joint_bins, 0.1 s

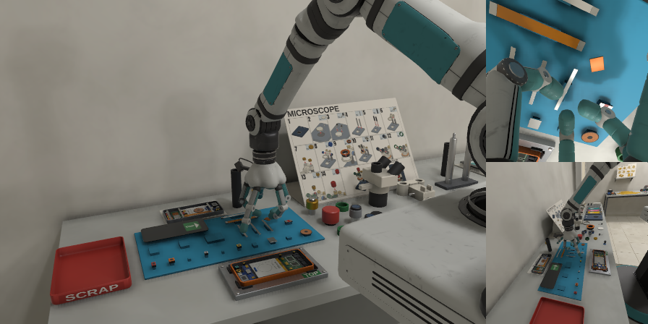R joints -3 50 89 1 43 132, 643 40 36, -4 1 -100, -64 -77 1, 24, tips 0 -20 133, 113 -36 129, 12 16 133, -12 16 133, -112 -37 129. Torso joints 663. Base. Camera -198 530 501, 85 -43 -31, -46 -88 -4

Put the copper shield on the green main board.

130 131 123 128 129 141 38 128 128 128 128 128 128 128 128 128 128 128 128 128 128 128 128 128 128 128
